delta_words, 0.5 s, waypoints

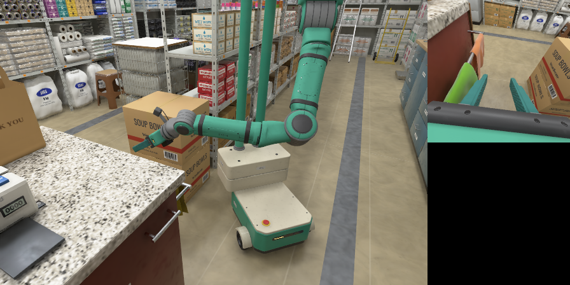R -301 529 938, -74 55 39, 47 0 88, 58. Camera 1302, 0 48 88, 100 0 0

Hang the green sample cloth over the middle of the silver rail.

R right 33 up 26 away 15 tipnear 1 tipright 1
